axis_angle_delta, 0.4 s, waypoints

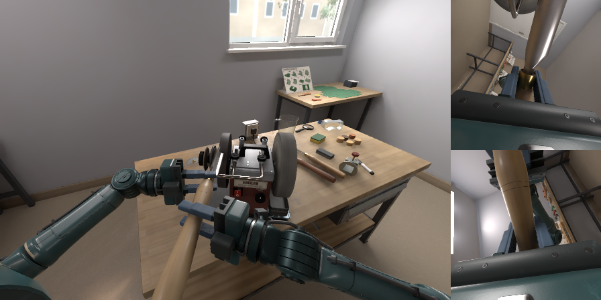R 329 168 330, 14 99 -4, -14 -3 -99, 31. L 454 160 313, 33 -94 -2, 17 4 98, 26. Base. Head 16 32. Camera 114 25 638, 81 24 -54, 28 -96 0

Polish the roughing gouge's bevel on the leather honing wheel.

right position: 0.3 0.0 0.0; rotation: -0.08 -0.80 -0.60 0.2; gripper: 0.0
left position: 0.0 0.0 0.0; rotation: -0.21 0.97 -0.09 1.1; gripper: 0.0
base: 0.0 0.0 0.0
